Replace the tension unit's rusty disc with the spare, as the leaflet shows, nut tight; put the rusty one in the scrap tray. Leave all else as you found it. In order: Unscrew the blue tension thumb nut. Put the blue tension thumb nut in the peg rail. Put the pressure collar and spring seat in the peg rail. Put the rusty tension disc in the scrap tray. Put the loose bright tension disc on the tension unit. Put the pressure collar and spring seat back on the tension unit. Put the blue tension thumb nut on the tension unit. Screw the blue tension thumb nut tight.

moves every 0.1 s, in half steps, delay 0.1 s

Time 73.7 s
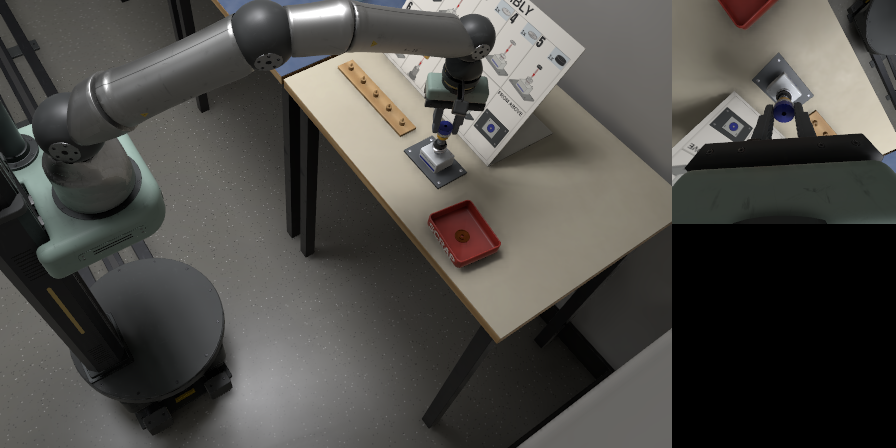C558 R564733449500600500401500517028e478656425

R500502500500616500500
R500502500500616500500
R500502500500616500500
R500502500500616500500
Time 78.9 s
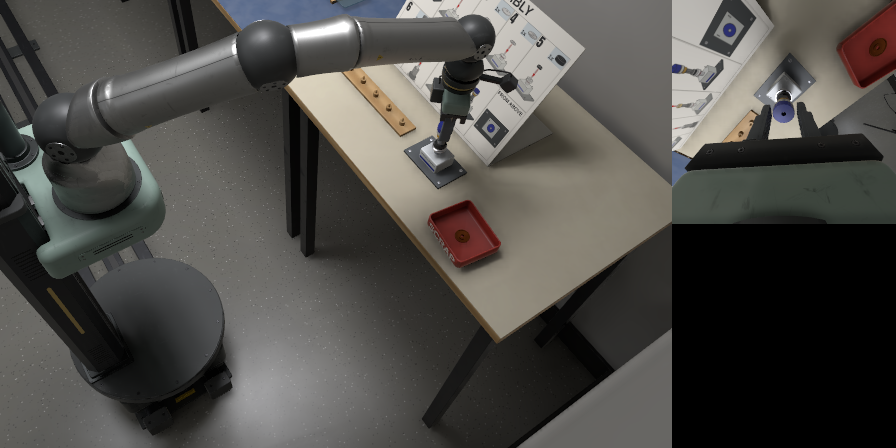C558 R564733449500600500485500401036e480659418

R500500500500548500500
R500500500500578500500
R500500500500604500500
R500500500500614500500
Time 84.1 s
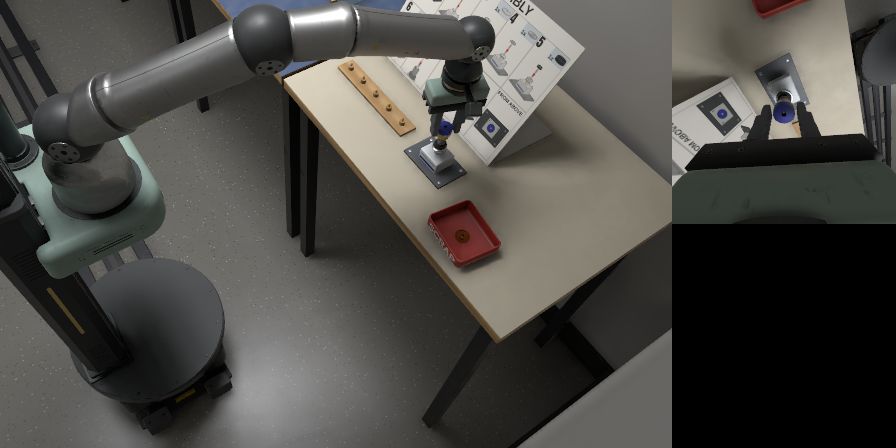C558 R564733449500600500406500466036e479656423

R500500500500386500500
R500502500500386500500
R500502500500392500500
R500500500500434500500
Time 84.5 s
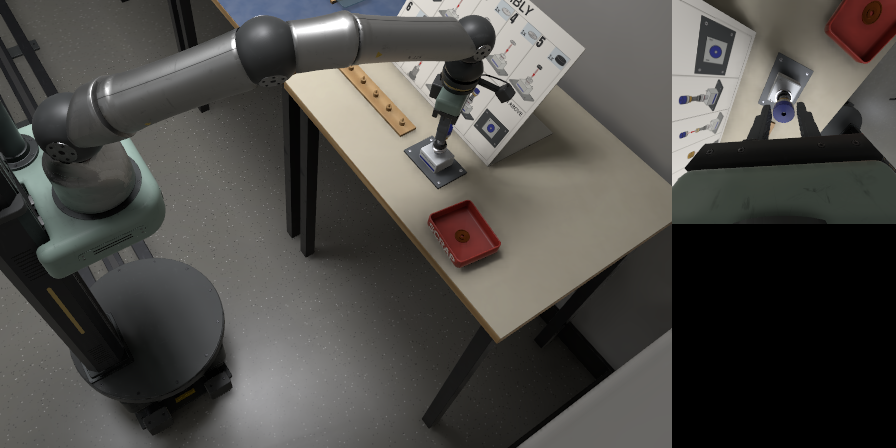C558 R564733449500600500466500406036e480658419

R500498500500478500500
hold
hold
R500500500500524500464
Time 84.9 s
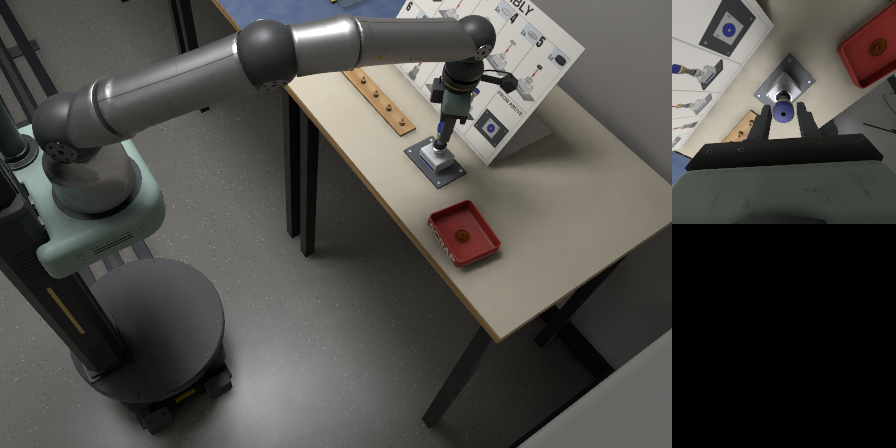C558 R564733449500600500485500401036e480659418

R500500500500552500500
R500500500500580500500
R500500500500604500500e496494511
R500500500500614500500
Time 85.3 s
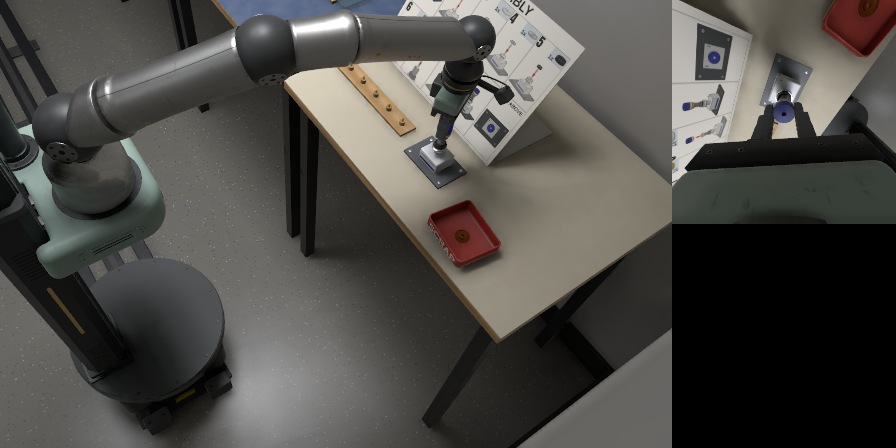C558 R564733449500600500441500419028e480658420

R500500500500616500500
R500500500500616500500
R500500500500616500500
R500500500500616500500
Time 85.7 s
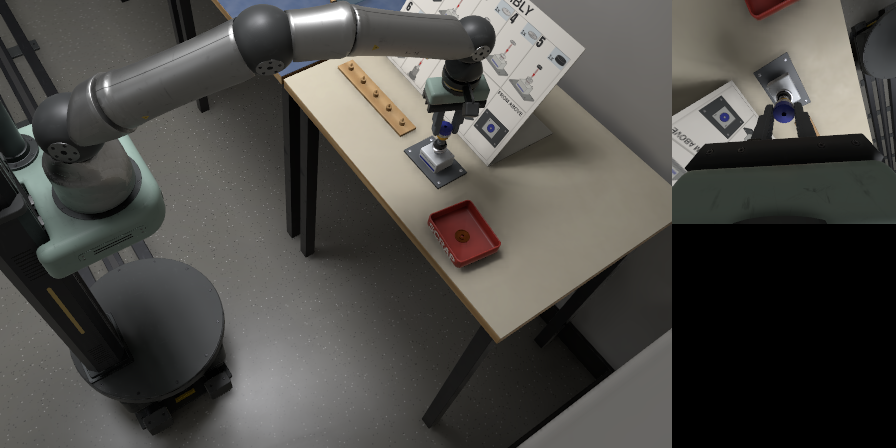C558 R564733449500600501400500495028e479657423

R500500500498614501500
R500500500498614501500
R500500500500616500500
R500500500500616500500
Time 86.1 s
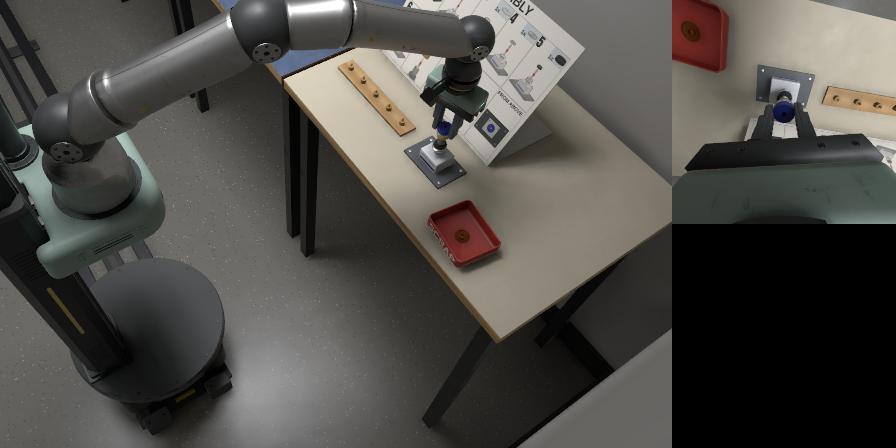C558 R564733449500600500434500575028e478655428

R500500500500616500500
R500500500500616500500
R500500500500616500500
R500500500500616500500
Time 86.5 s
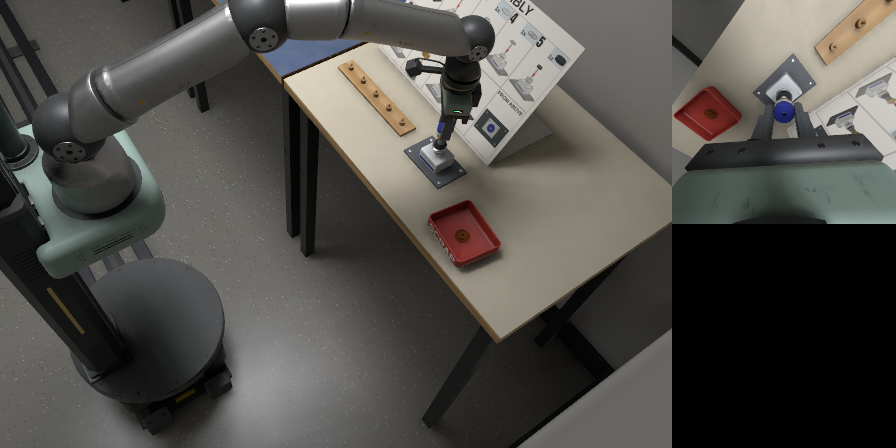C558 R564733449500600500517500599028e477655433

R500500500500616500500
R500500500500614500500
R500500500500614500500
R500500500500616500500
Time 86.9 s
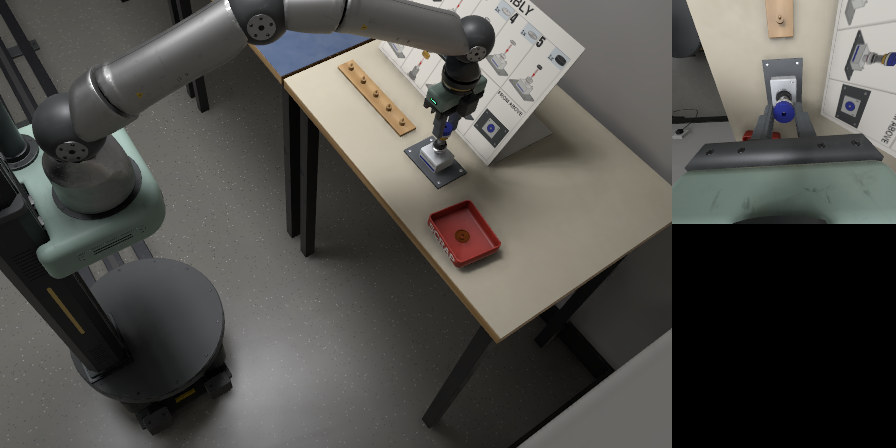C558 R564733449500600500587500549028e476655438

R500500500500616500500
R500500500500616500500
R500500500500616500500
R500500500500616500500
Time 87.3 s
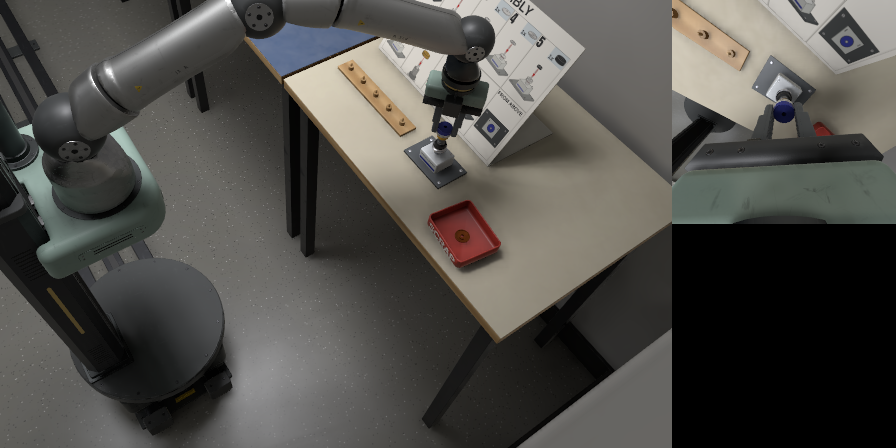C558 R564733449500600500592500462028e475656443

R500500500500606500500
R500500500500566500500
hold
hold
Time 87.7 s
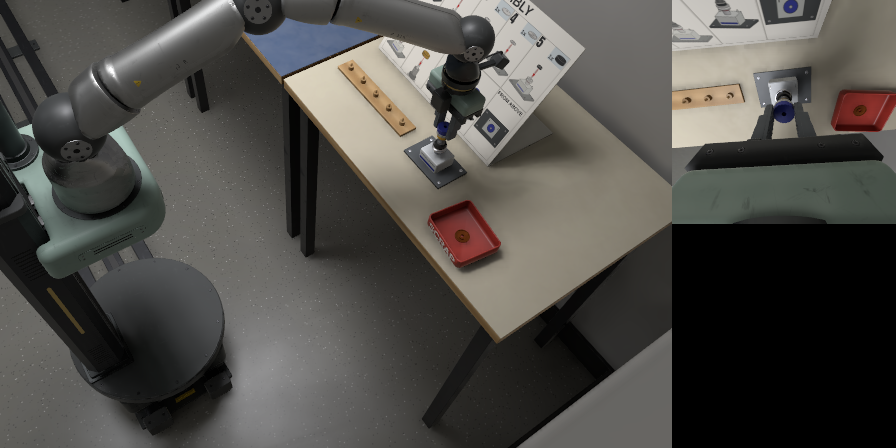C558 R564734449500600500552500415028e475658446

hold
R500500500500476500510
R500500500500450500508
R500500500500420500500
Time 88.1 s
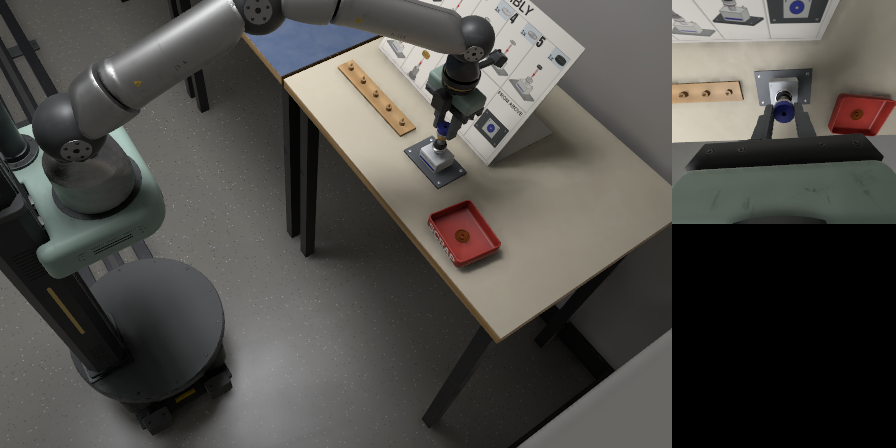C558 R564734449500600500563500422039e475657446

R500500500500396500500
R499500498500386500500
R500498500500384500500
R500498500500386500500e505494472
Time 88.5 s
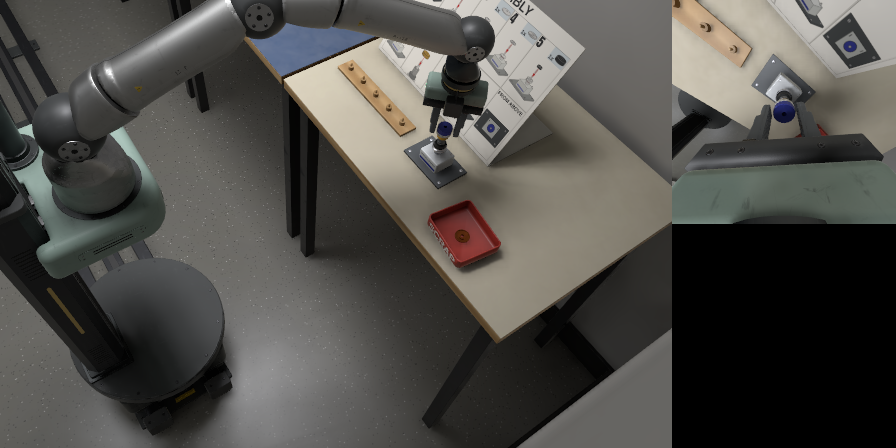C558 R564734449500600500600500490036e475656442

R500500500500386500500
R499502498500384500500
R500500500500384500500
R500500500500384500500
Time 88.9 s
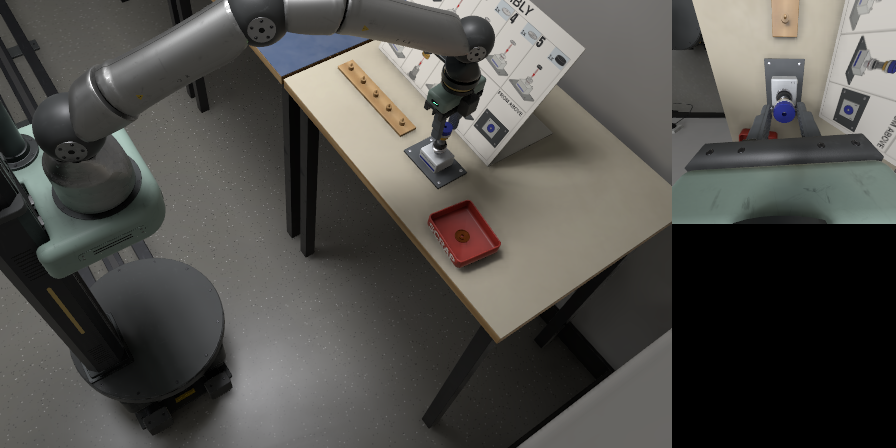C558 R564734449500600500570500572036e476655437

R500500500500384500500
R500500500500386500500
R500500500500386500500
R500500500500384500500
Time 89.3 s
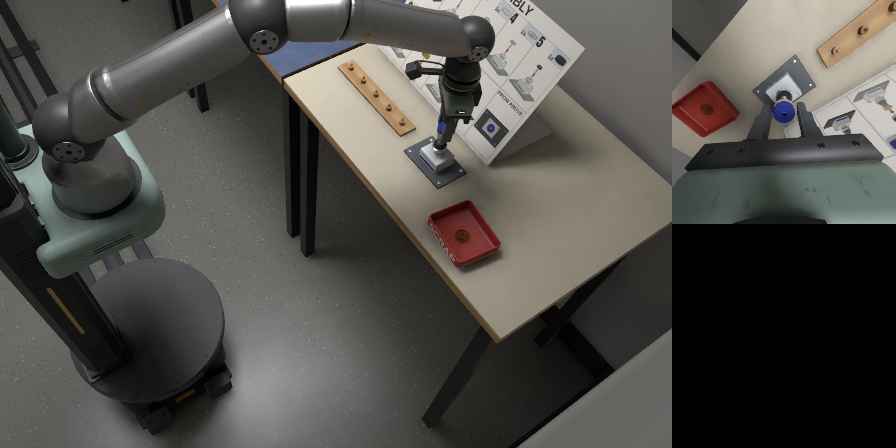C558 R564733449500600500488500599036e477655432

R500500500500384500500
R500500500500384500500
R500500500500384500500
R500500500500386500500
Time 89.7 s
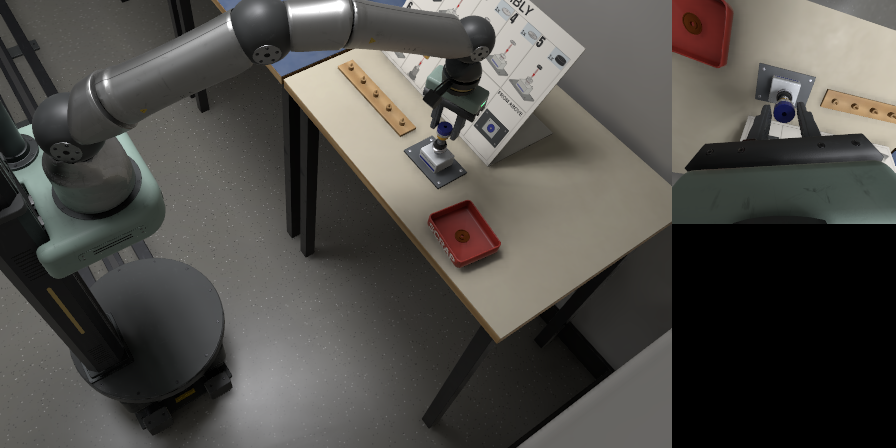C558 R564733449500600500415500552036e478655427

R500500500500386500500
R500502500499384498500
R500500500499384498500
R500498500500384500500
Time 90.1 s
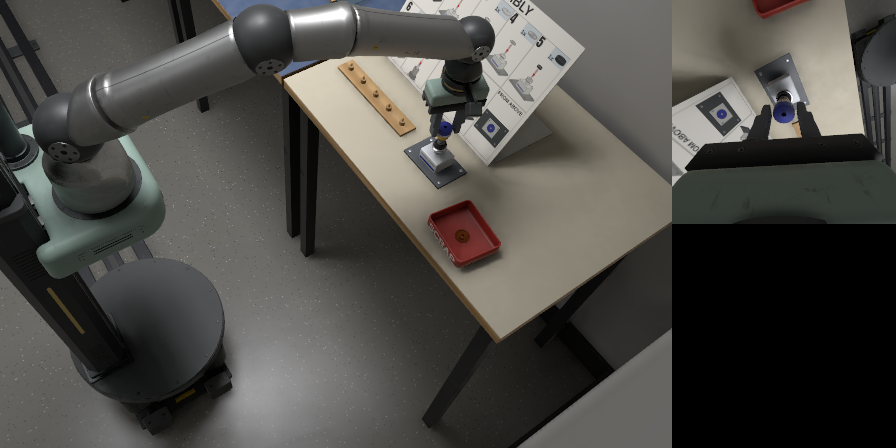C558 R564734449500600500406500466036e479656423

R500500500500386500500
R500502500500386500500
R500500500500392500500
R500500500500434500500
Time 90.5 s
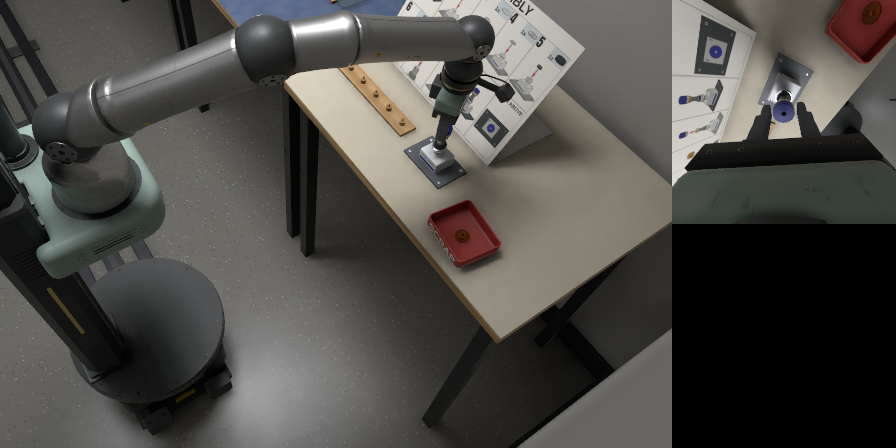C558 R564733449500600500466500406036e480658419

R500500500500478500500
hold
hold
R500500500500524500464
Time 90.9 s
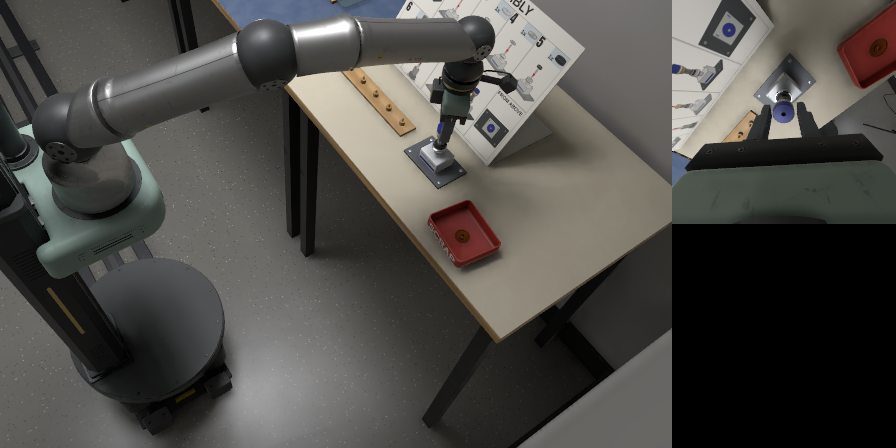C558 R564734449500600500486500401036e480659418

R500500500500552500500
R500500500500580500500e498496505
R500500500500604500500
R500500500500614500500
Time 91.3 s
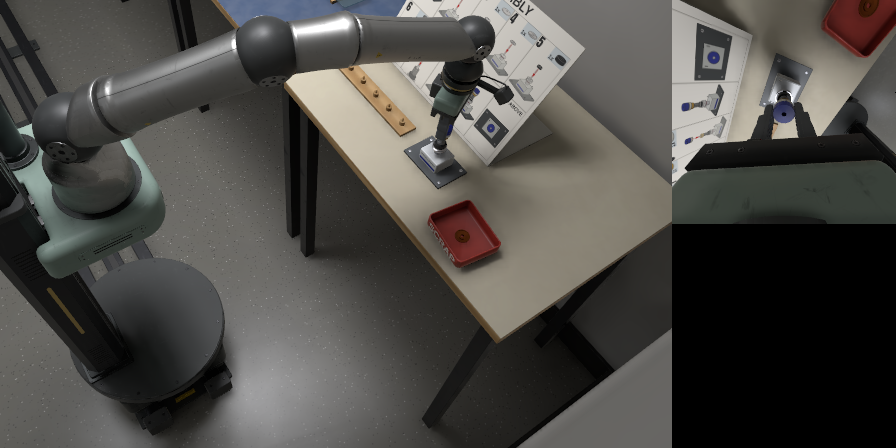C558 R564734449500600500442500419029e480658419

R500500500500616500500
R500500500500616500500
R500500500500616500500
R500500500500616500500
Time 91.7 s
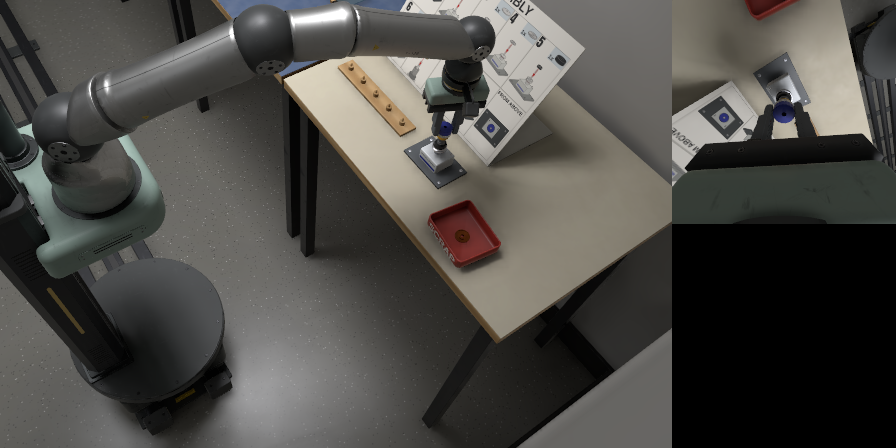C558 R564734449500600500400500495029e479657423

R500500500500616500500
R500500500500616500500
R500500500500614500500
R500500500500614500500
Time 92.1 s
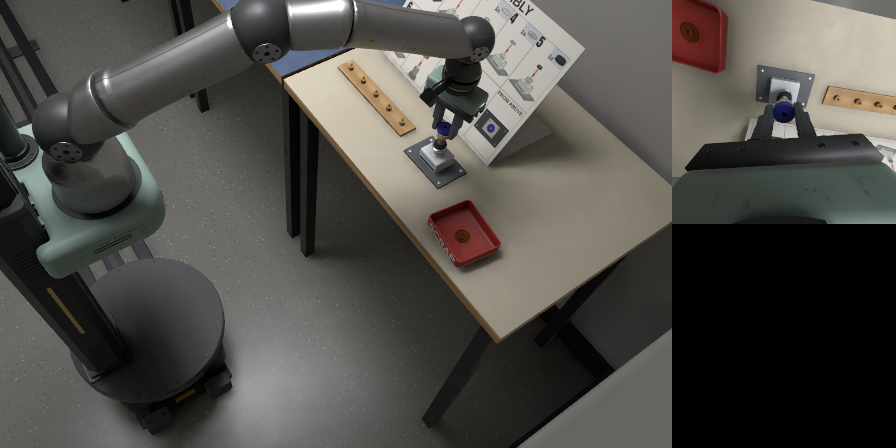C558 R564734449500600500434500575029e478655428

R500500500500616500500
R500500500500616500500
R500500500500616500500
R500500500500616500500
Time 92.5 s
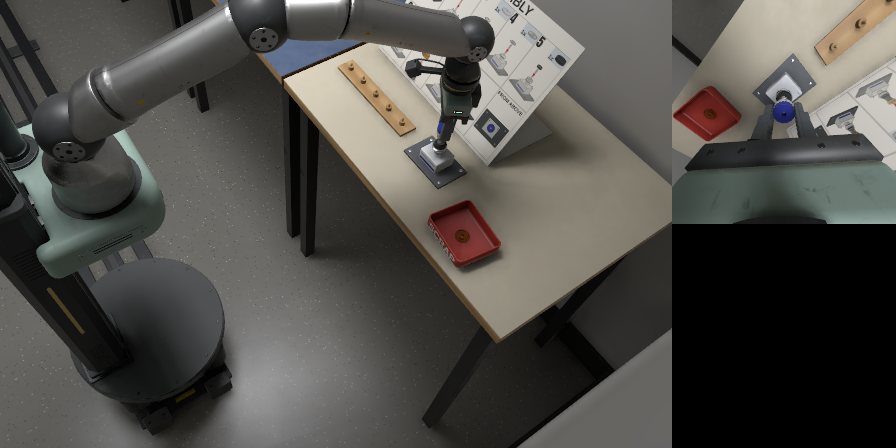C558 R564734449500600500517500599029e477655433

R500500500500614500500
R500500500500614500500
R500500500500616500500
R500500500500616500500
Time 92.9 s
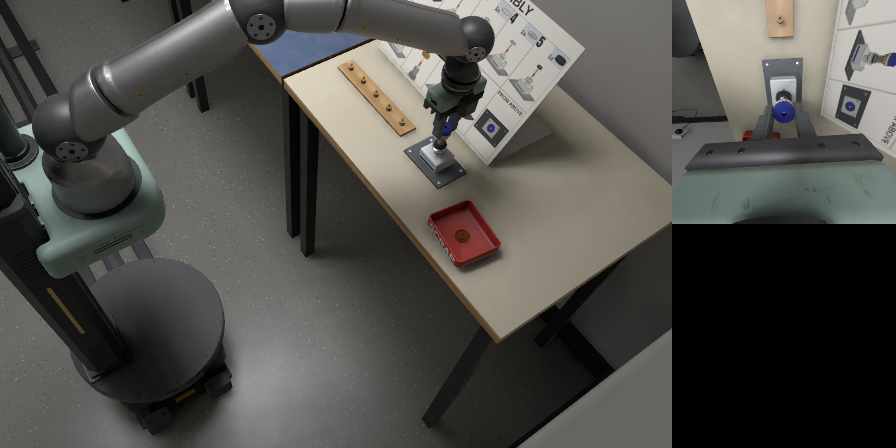C558 R564734449500600500587500548029e476655438

R500500500500616500500
R500500500500616500500
R500500500500614500500
R500500500500614500500
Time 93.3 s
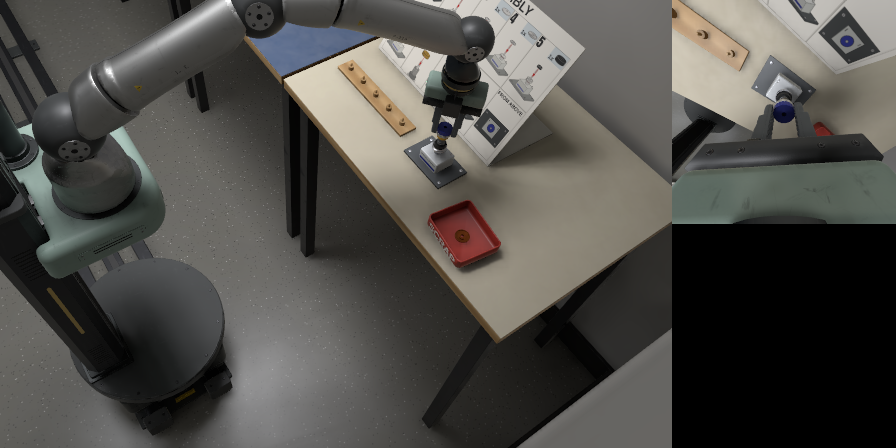C558 R564734449500600500592500462029e475656443

R500500500500608500500
R500500500500566500500
R500498500500522500500
hold
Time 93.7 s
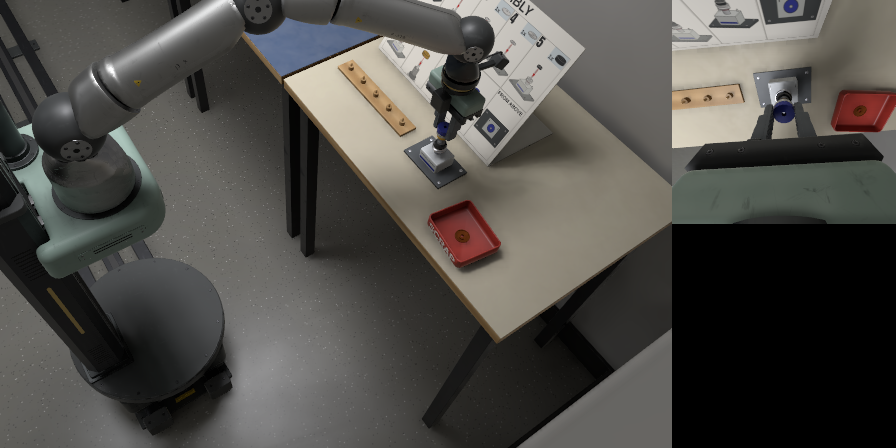C558 R564734449500600500552500415029e475658446

hold
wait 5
R500498500500476500510
R500498500500450500507
R499498498500420500500
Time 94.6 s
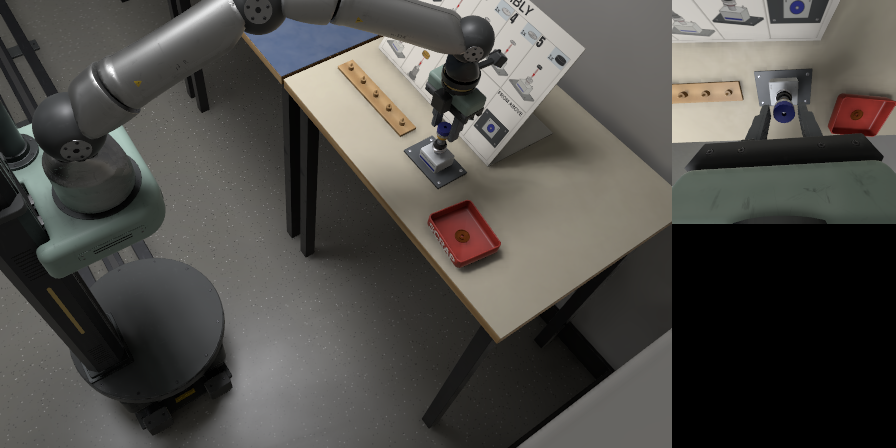C558 R564733449500600500563500422039e475657446

R500500500500396500500
R500500500500386500500
R500500500500384500500
R500500500498384501500
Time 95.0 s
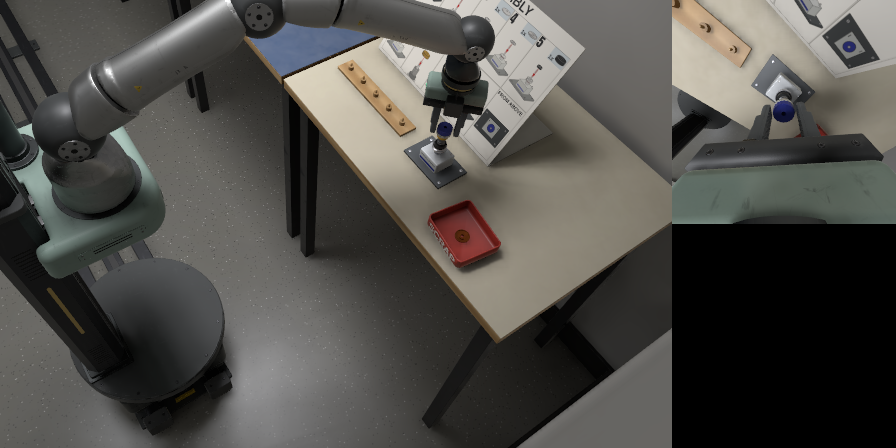C558 R564733449500600500600500490036e475656442

R500500500498386501500
R500500500500386500500e504496470
R499500498501384502500
R499500498501384502500
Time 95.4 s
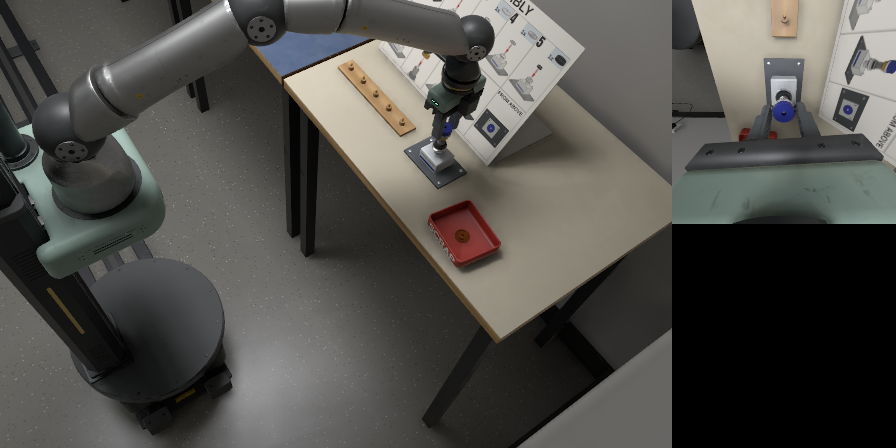C558 R564733449500600500570500571036e476655437

R499500503500384500500
R500500500500386500500
R500500500500386500500
R500502500500384500500
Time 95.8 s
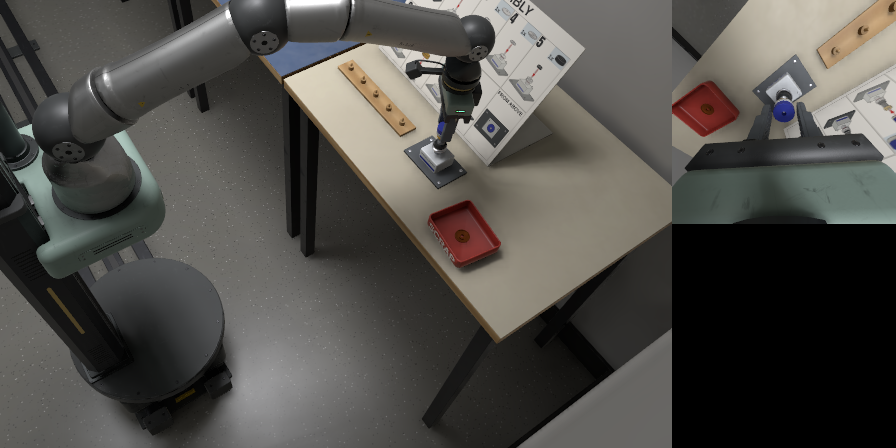C558 R564733449500600500488500599036e477655432

R500500500500384500500
R500500500500384500500
R500500500500386500500
R500500500500386500500
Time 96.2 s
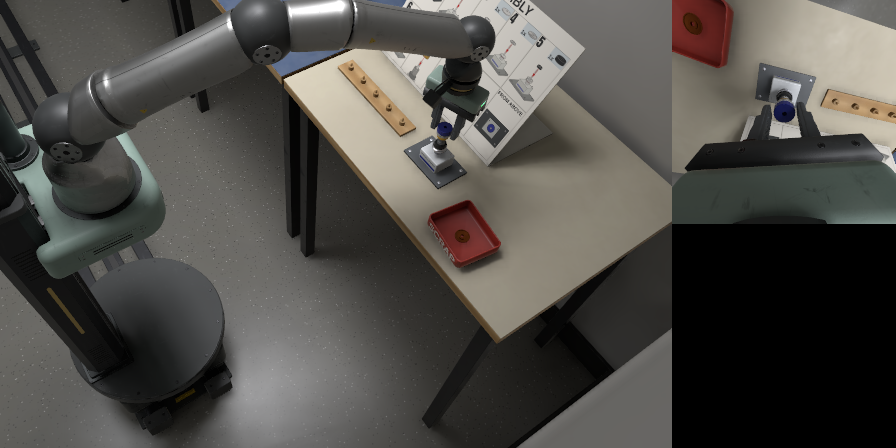C558 R564733449500600500415500552036e478656427

R500500500500384500500
R500500500500384500500
R500500500500384500500
R500500500500386500500
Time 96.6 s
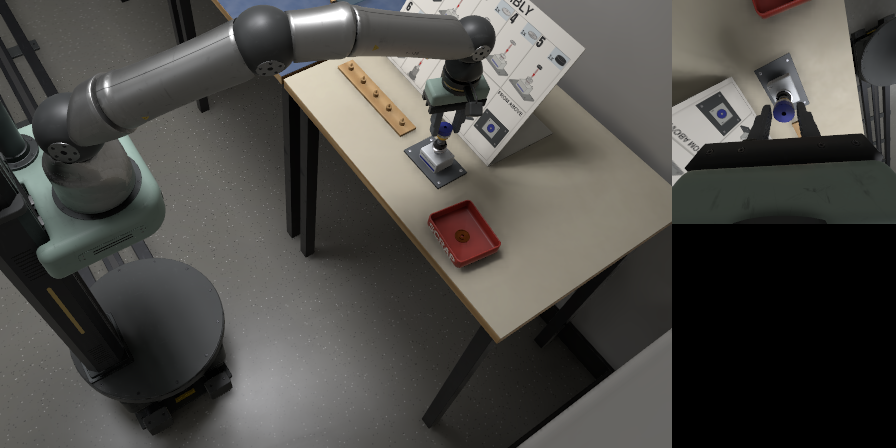C558 R564733449500600500406500466036e479657423

R500500500500386500500
R500502500500384500500
R500500500500392500500
R500500500500434500500
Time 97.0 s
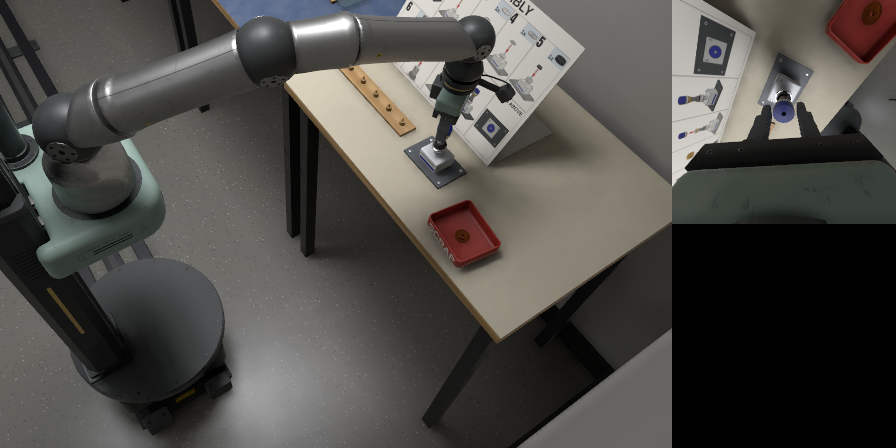C558 R564734449500600500467500406036e480658419

R500500500502478499500
hold
hold
hold
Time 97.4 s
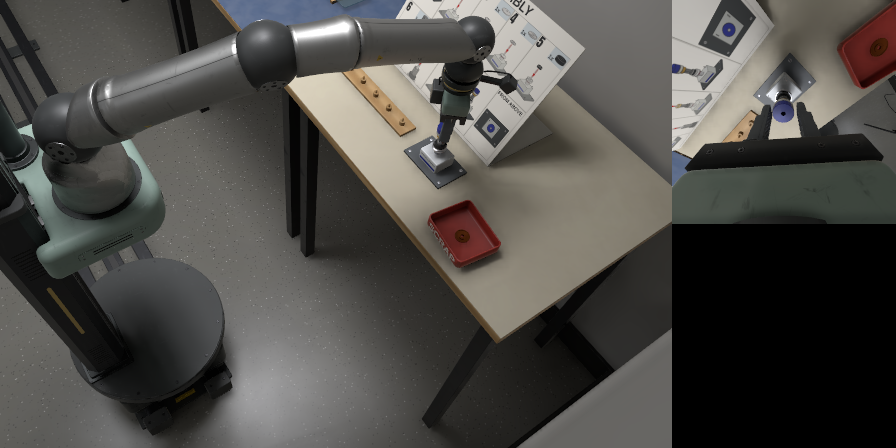C558 R564733449500600500485500401036e480659418

hold
hold
R500502500
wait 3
R500500500500524500464
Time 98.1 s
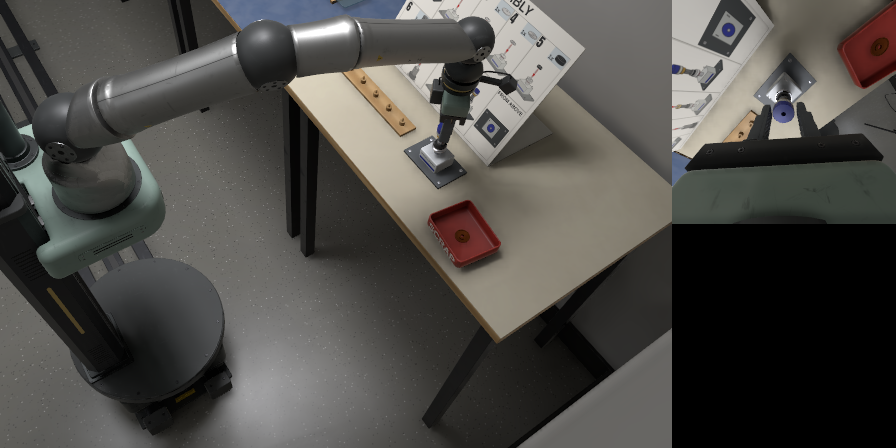C558 R564734449500600500485500401036e480659418

R500500500500550500500
R500500500498578501500
R500500500498600501500
R500500500500610500500e497494512
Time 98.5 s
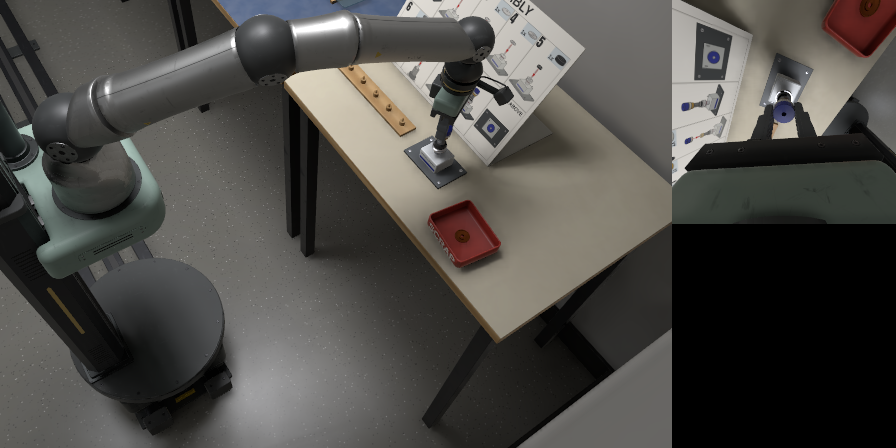C558 R564734449500600500442500419029e480658419

R500500500500612500500
R500500500500610500500
R500500500500610500500
R500500500500612500500
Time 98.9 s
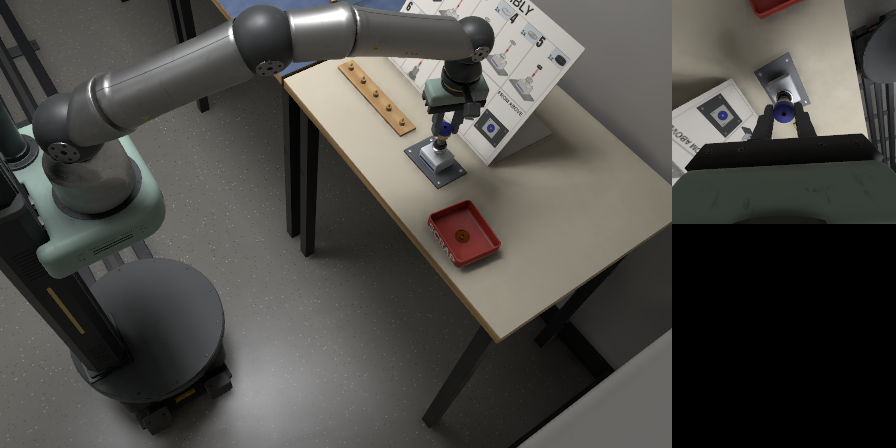C558 R564734449500600500400500490029e479657423

R500500500500612500500
R500500500500612500500
R500500500500612500500
R500500500500610500500
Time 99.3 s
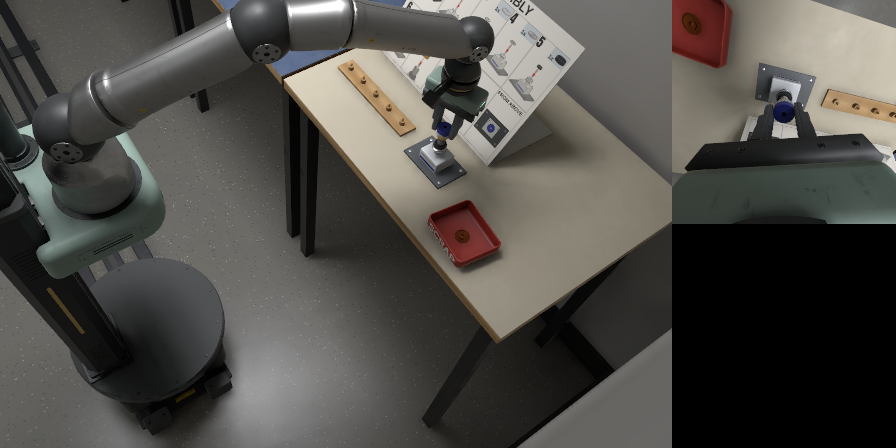C558 R564734449500600500429500570029e478655428

R500500500501610502500
R500500500501612502500
R500500500500612500500
R500500500500610500500
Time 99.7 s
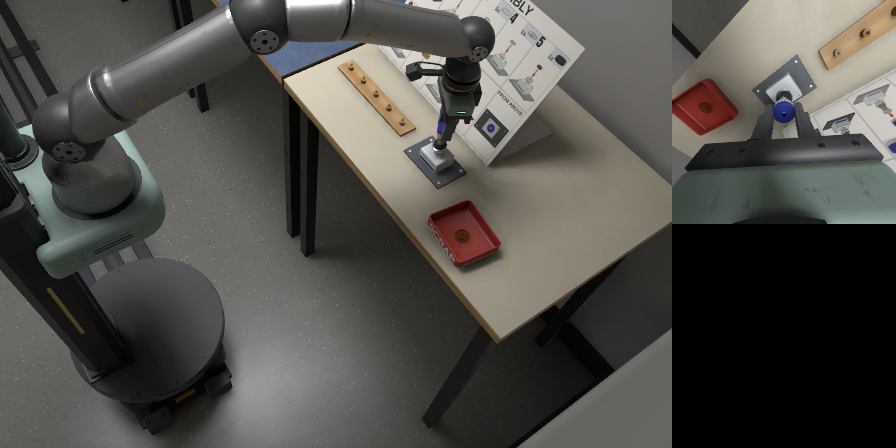C558 R564734449500600500507500600029e477655433

R500500500500610500500
R500500500500612500500
R500500500500612500500
R500500500500612500500
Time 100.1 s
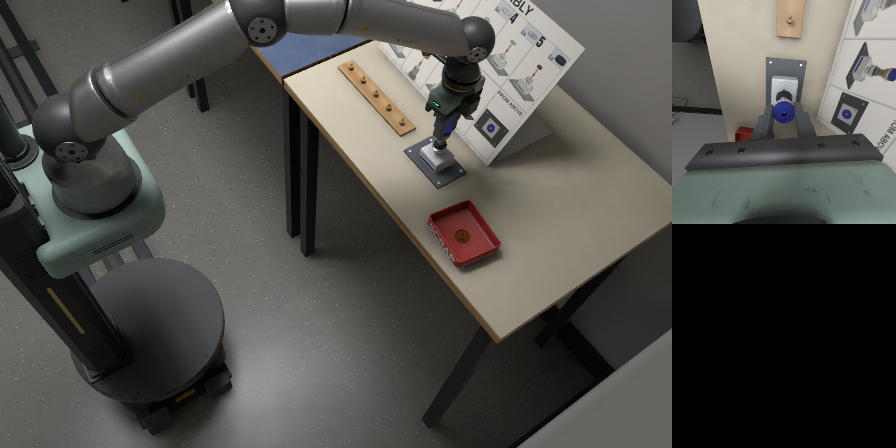C558 R564734449500600500580500560029e476656437

R500500500500612500500
R500500500500612500500
R500500500500610500500
R500500500500612500500
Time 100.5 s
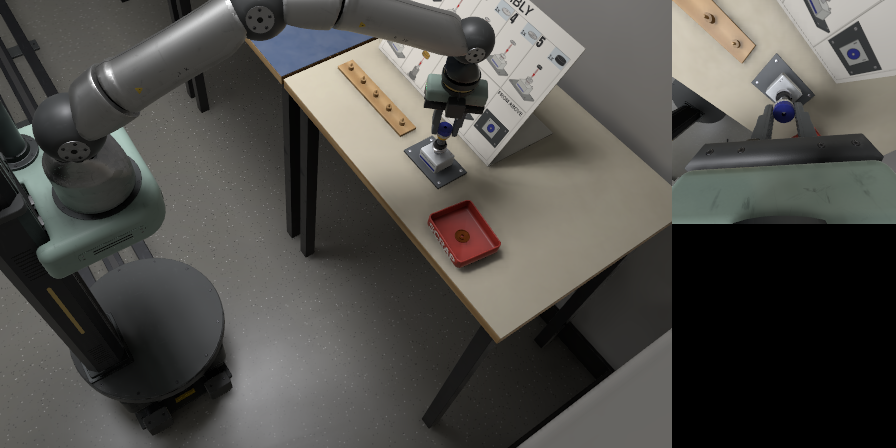C558 R564734449500600500598500479030e475656442

R499500498500606500500
R500500500498566501500
hold
R500500500500506500500
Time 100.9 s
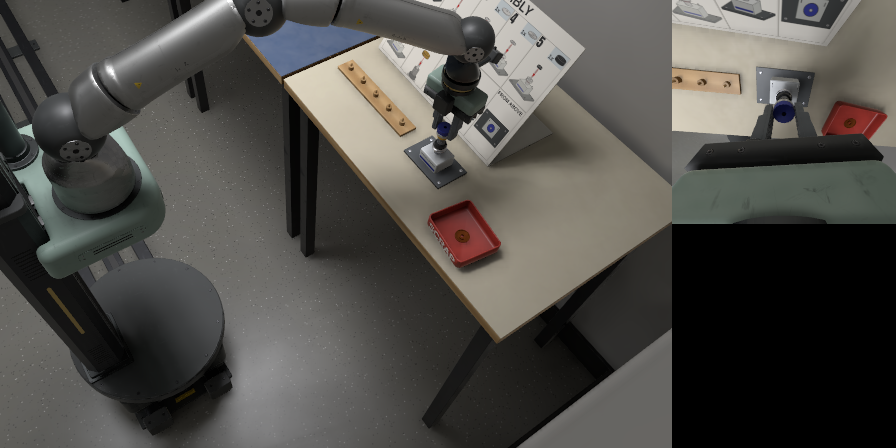C558 R564734449500600500568500427029e475658445

hold
R500500500500502500517
hold
hold
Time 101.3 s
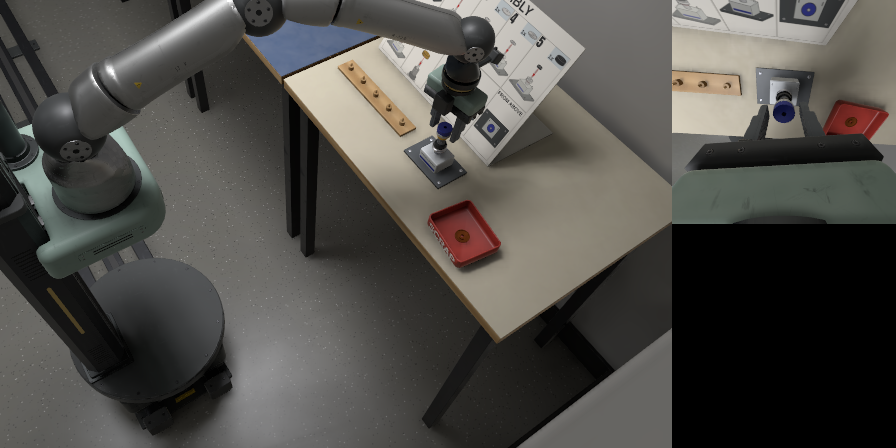C558 R564734449500600500568500426046e475658445

hold
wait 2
R500480500
R497458499
R492440497
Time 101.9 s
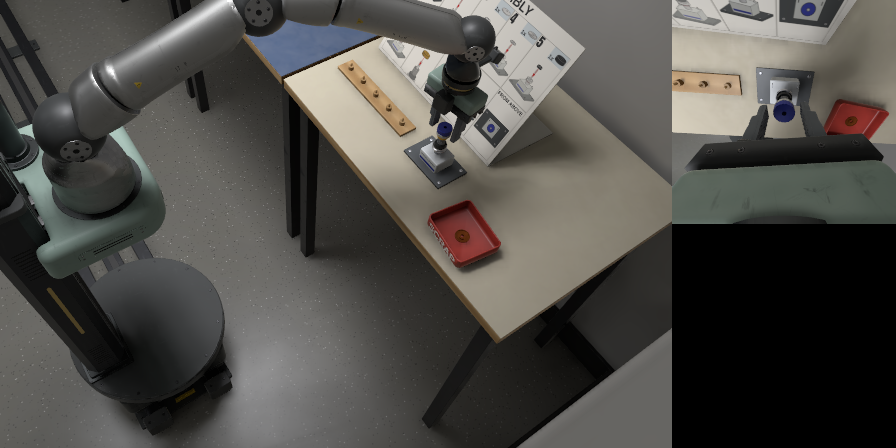C558 R564732449500600500567500426046e475657445

R484430498
R470432496
R457442492
R459460492
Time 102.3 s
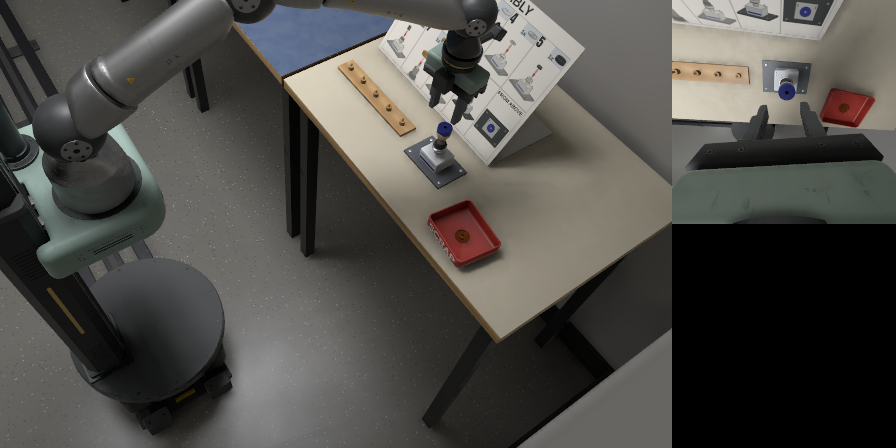C558 R560718448500600500567500426046e470649444

R466476493
R481490497
hold
hold
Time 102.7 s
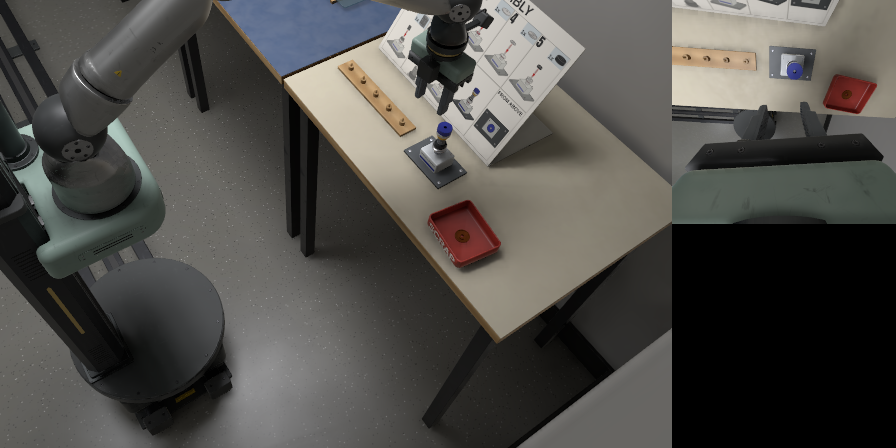C558 R552712447500600500567500426046e463641445

hold
hold
hold
hold
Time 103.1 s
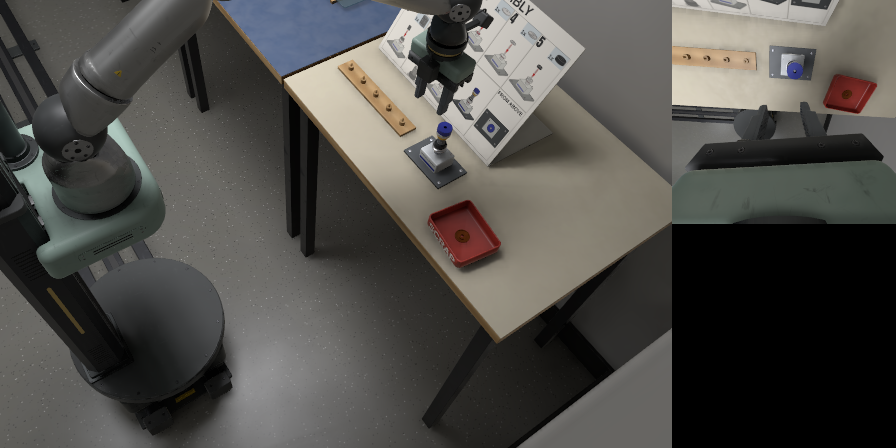C558 R553712447500600500567500426046e463641445

hold
hold
hold
hold
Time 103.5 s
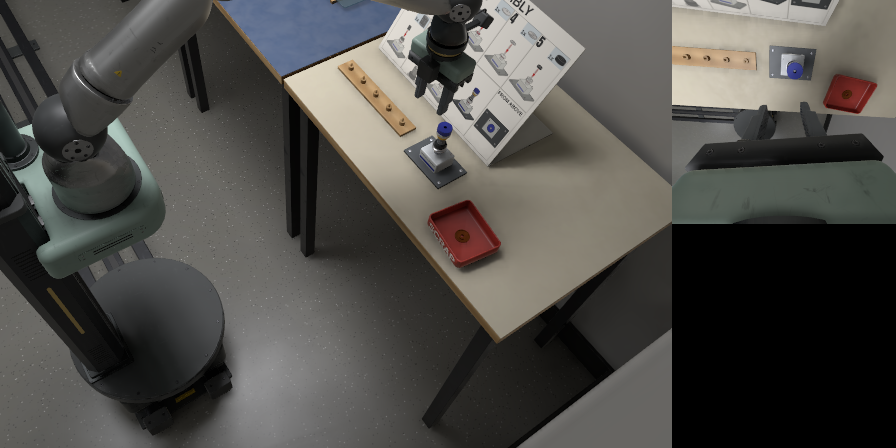C558 R553712447500600500567500426046e463641445

done
